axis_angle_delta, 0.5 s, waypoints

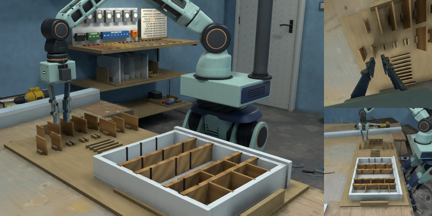R 560 -211 904, 0 1 -100, -100 1 0, 24. Base. Camera 1201 867 1268, -69 -67 -26, -70 72 1

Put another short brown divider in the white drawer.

position: 1.4 -11.3 -1.6; rotation: -0.88 -0.44 -0.18 0.4
base: 0.0 0.0 0.0
